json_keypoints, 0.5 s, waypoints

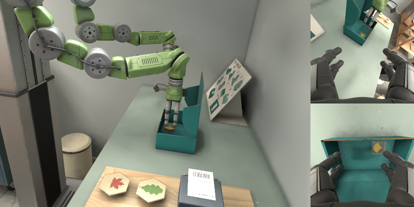R 561 2 926, 1 0 -100, 1 100 0, 101, tips 18 -59 147, 18 58 147, -18 58 147, -18 -59 147. L 504 313 1029, 13 -76 -64, -84 -42 33, 99, tips 19 58 147, 18 -58 147, -18 -58 147, -18 57 147. Base. Camera 591 -889 1381, -11 91 -41, 99 15 7
{"right": {"points": [560.6, 1.8, 1046.2, 561.0, -58.3, 925.9, 561.8, 62.8, 926.5], "thumb": [18.4, -58.7, 146.8], "index": [18.4, 58.4, 146.7], "middle": [-18.4, 58.5, 147.0], "ring": [-18.4, -58.5, 146.9]}, "left": {"points": [488.3, 404.1, 1105.6, 453.7, 287.9, 1048.3, 554.5, 338.7, 1009.1], "thumb": [18.8, 57.7, 146.7], "index": [18.4, -57.8, 146.7], "middle": [-18.4, -57.8, 146.7], "ring": [-18.4, 57.5, 147.0]}, "base": [0.0, 0.0, 0.000]}

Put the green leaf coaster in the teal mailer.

{"right": {"points": [545.6, -199.1, 1055.4, 529.6, -259.6, 935.7, 560.6, -139.5, 935.1], "thumb": [18.4, -59.4, 146.7], "index": [18.4, 59.8, 146.5], "middle": [-18.4, 59.8, 146.8], "ring": [-18.4, -59.8, 146.7]}, "left": {"points": [488.8, 404.0, 1105.7, 454.2, 288.0, 1048.2, 554.8, 338.8, 1009.1], "thumb": [18.9, 57.9, 146.6], "index": [18.4, -58.2, 146.6], "middle": [-18.4, -58.1, 146.7], "ring": [-18.4, 56.8, 146.3]}, "base": [0.1, 0.0, 0.000]}
